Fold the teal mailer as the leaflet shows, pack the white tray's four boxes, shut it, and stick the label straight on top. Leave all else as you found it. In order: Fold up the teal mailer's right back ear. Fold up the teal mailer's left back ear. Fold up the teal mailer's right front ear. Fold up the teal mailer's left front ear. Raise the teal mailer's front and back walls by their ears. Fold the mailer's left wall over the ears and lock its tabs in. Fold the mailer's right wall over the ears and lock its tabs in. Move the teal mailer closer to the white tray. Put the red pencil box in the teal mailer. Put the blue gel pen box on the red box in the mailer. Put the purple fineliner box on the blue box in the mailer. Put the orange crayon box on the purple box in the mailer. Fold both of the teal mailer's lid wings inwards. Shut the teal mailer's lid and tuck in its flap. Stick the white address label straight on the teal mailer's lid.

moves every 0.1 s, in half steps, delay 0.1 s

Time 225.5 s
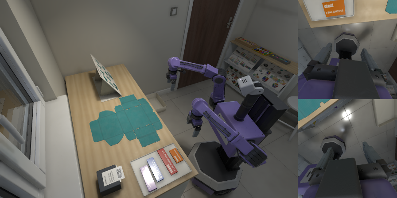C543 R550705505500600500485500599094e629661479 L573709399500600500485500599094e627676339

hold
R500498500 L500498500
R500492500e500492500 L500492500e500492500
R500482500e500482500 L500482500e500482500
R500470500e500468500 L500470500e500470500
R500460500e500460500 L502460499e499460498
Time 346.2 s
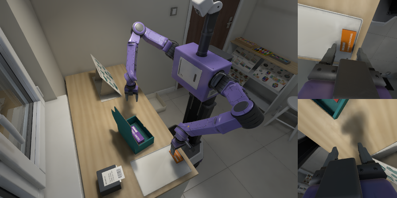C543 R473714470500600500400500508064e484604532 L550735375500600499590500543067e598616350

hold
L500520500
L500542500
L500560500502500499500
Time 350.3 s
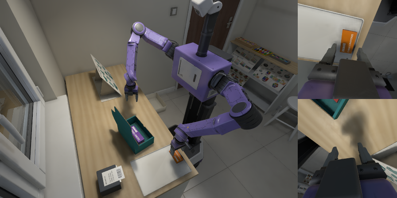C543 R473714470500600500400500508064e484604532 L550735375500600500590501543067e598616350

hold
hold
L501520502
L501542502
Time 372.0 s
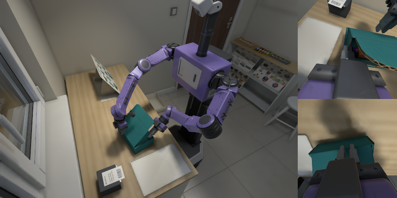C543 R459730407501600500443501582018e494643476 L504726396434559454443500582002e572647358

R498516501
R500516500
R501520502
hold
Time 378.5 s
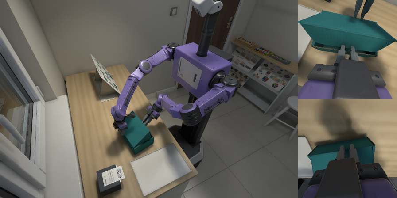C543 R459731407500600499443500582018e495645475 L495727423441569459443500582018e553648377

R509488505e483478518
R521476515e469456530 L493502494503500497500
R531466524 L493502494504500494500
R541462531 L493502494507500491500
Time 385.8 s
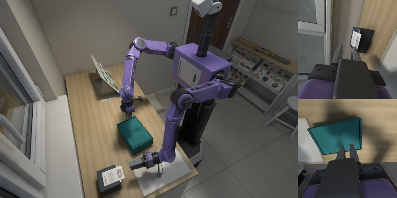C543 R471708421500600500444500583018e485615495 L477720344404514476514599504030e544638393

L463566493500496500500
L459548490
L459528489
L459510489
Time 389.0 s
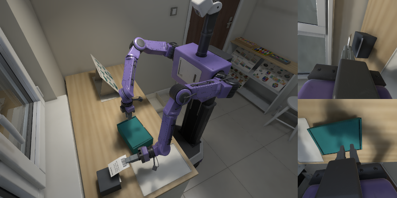C543 R471708421500600500444500583018e485615495 L472716352406515471514599505000e543631398

L519506633501492502500e506480489
L518506631500490500500e504488494
L518506631500490500500e504504488
L520506630501490502500e499512498
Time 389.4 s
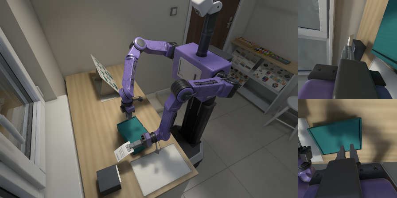C543 R471708421500600500444500583018e485615495 L476716374407514465513599506000e543626397

L521508632501492502500e499530492
L521508632501492502500e496540500
L520506630501492502500e496548500
L520506625501492502500e496560500
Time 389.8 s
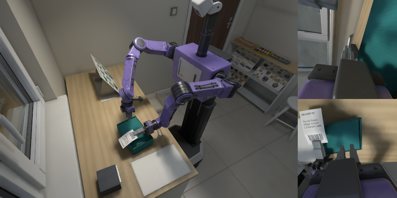C543 R471708421500600500444500583018e485615495 L480717397409514460513599507000e543630396

L517506612500492500500e497562508
L515506591500494500500e497554510
L508502557e496534517
hold
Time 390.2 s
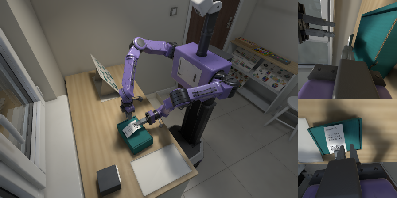C543 R471708421500600500444500583018e485615495 L483718417412514455512599508000e543639397

L500498506
hold
R500500500
R500502500 L500502500
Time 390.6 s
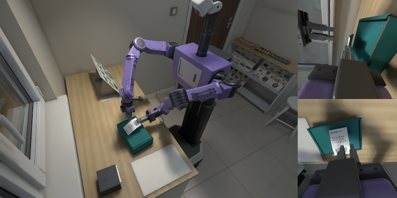C543 R471708421500600500444500583018e485615495 L484718420412514455512599508000e542641398

R497516493 L503514501
R498534484 L503526503e504534499
R495554472 L506534504e507540491
R495568465 L505534502e509544490
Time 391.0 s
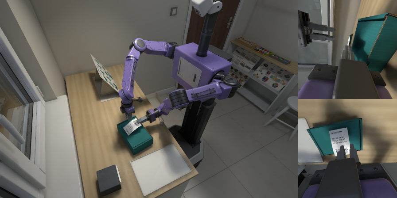C543 R471710420500600500444500583018e485617493 L484720421412514455512599508000e542643399

R492576460 L505530502e507532495
R493576462 L506526504
R495568465 L503518503
R496556474
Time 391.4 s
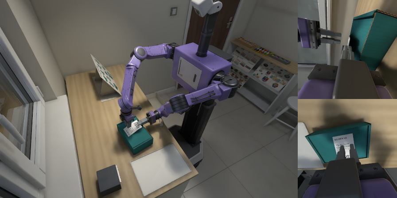C543 R469722414500600500444500583018e487628485 L485726421412514455512599508000e544650398

R497540482
R497526493
R499516496
R500512500
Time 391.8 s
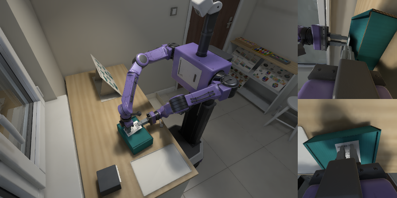C543 R469731410500600500444500583018e490636481 L485727421412514455512599508000e544651398

R500512500
R500512500
hold
hold
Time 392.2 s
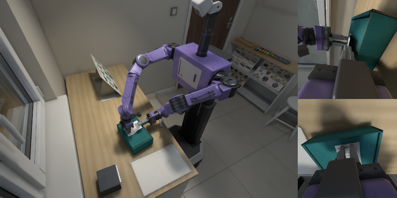C543 R469732410500600500444500583018e490637480 L485727421412514455512599508000e544651398

hold
L501500502500500500514
hold
L500500500
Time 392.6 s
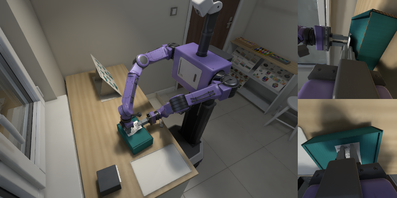C543 R469732410500600500444500583018e490637480 L486727421412514456512599508014e544651398

hold
L504500500
L513496506
L524494512
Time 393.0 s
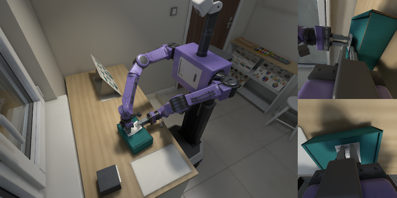C543 R469732410500600499444500583018e490637480 L486727421412514456512599508014e544651398

L531492513
L540490499
L548482470
R506502504 L558474440
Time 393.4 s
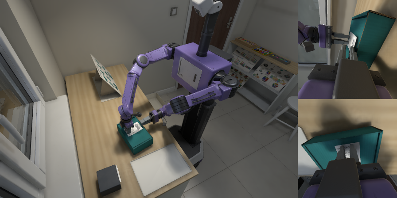C543 R469732410500600499444500583018e490637480 L491725423412514456512599508014e544651396

R519492514 L564468418
R530488520 L569466410e536460419
R533488523 L570464407
R532496521e490480517 L567464415
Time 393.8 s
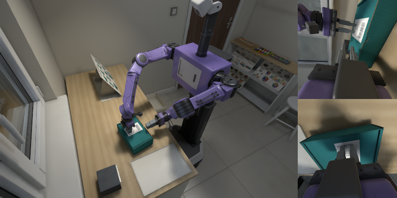C543 R471732411500600500444500583018e489633482 L502721411411515456512599508014e548645385

R531502522 L558470425
R522506517 L540478445
R513510510 L521490468
R504512505
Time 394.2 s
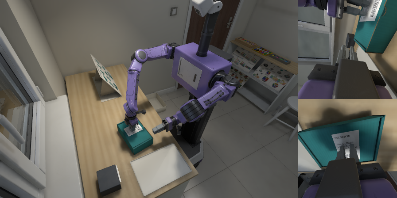C543 R476731415500600500444500583018e488630484 L512715397411515456512599508014e554638374

R501514502
R506504504
R518492512
R527488519
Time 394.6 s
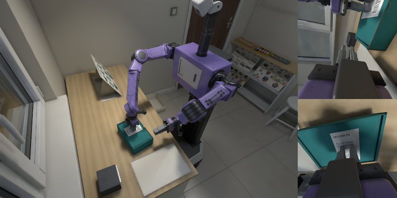C543 R477732416500600500444500583018e488630484 L513714396412514456512599508014e555637373

R528488521
R529496523
R530502520
R524508516
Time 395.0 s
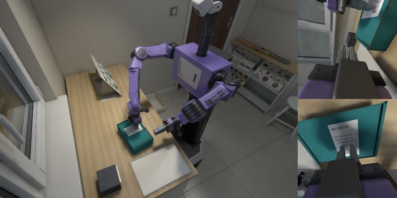C543 R482731419500600500444500583018e487625486 L513715396412514456512599508014e555638373

R514510507 L500500500
R505512502
R502512499
R500510500
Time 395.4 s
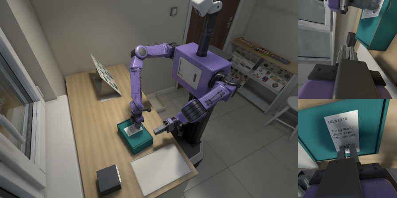C543 R485733421500600500444500583018e488624486 L513715396412514455512599508014e555638373

hold
R500498500
R500480500e496492510
R500470500
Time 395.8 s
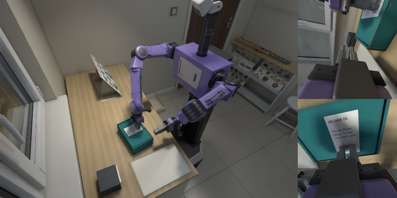C543 R485733421499600500444500583018e488624486 L513714396412514455512599508014e555638373

R500472500
hold
hold
hold
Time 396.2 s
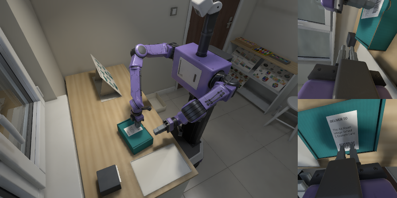C543 R485729421500600500444500583018e487622487 L513714396412514456512599508014e555638373

hold
hold
R490480517500500500540 L514488481500500500540
R477458535500500500540 L527474461500500500540
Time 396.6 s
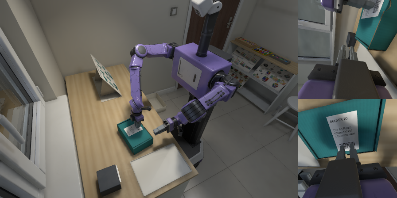C543 R485729421500600500444500583018e487622487 L513715396412514455512599508014e555638373

R462432554500500500537 L546458436500500500540
R457420565e480442579 L553450427500500500526
R452410573e483442591 L553452427
R453410575e487448591 L544458437
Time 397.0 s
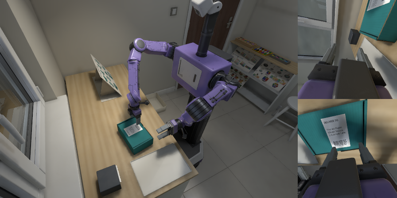C543 R480719428500600499444500583070e485615496 L519709387411515456512599508070e559629369

R456420567e494456582 L527476461
R463434554e498466570 L513488480
R477460533
hold
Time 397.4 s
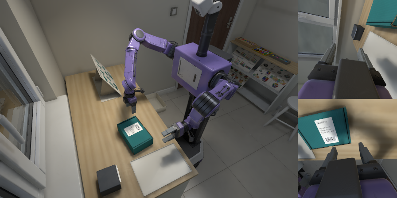C543 R472705440500600499444501583070e484606511 L525703379411515456512599508070e563620367

R498496505
hold
hold
hold
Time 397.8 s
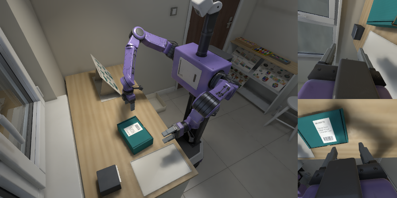C543 R471703442500600500444500583070e484605514 L525703378412514456512599508070e563620367

hold
hold
hold
hold
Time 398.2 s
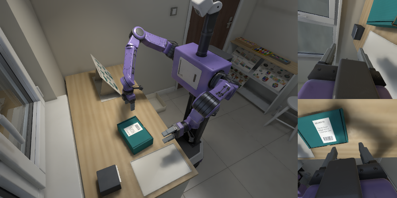C543 R471703442500600500444500583070e484605514 L525703378412514456512599508070e563620367

hold
hold
hold
hold
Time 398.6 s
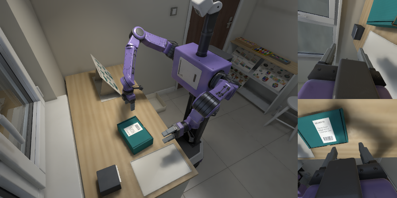C543 R471703442500600500444500583070e484605514 L525703378412514456512599508070e563620367

hold
R500500500
done
